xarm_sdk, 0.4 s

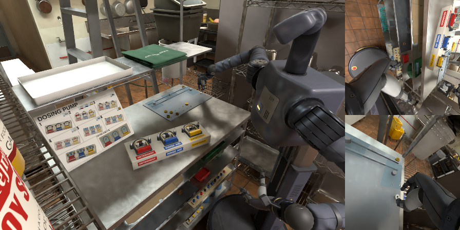R 232 -761 52, 0 0 -100, 38 -92 0, 14, tips 15 26 124, 15 67 125, 7 44 74, -10 40 66, -22 39 59. L 193 176 102, -13 -99 -5, -51 3 86, 96, tips 15 12 123, 21 -106 124, 4 -106 125, -13 -107 122, -28 -104 102. Base. Camera 531 671 771, -4 -83 -56, -100 6 -1
right.set_servo_cartesian([232.3, -761.4, 52.1, 179.8, -0.2, 22.6])
right.set_gripper_position(126)
right.move_thumb(14.6, 26.3, 124.2)
right.move_index(14.8, 67.3, 125.4)
right.move_middle(6.6, 43.7, 74.3)
right.move_ring(-10.0, 39.7, 65.6)
right.move_little(-21.7, 38.8, 59.5)
left.set_servo_cartesian([193.3, 175.6, 101.5, 93.4, -30.7, -9.5])
left.set_gripper_position(850)
left.move_thumb(15.1, 12.0, 123.1)
left.move_index(21.1, -105.7, 124.2)
left.move_middle(4.0, -106.2, 125.3)
left.move_ring(-12.5, -106.9, 121.5)
left.move_little(-28.1, -104.4, 102.2)
base.move(0.0, 0.0, 0.0)

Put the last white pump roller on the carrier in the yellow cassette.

right.set_servo_cartesian([230.0, -760.8, 40.7, 180.3, 0.0, 23.1])
right.set_gripper_position(124)
right.move_thumb(14.7, 26.7, 124.3)
right.move_index(14.5, 67.3, 125.3)
right.move_middle(6.6, 43.8, 74.6)
right.move_ring(-10.0, 39.5, 65.4)
right.move_little(-21.0, 38.8, 59.0)
base.move(0.0, -0.1, 0.0)
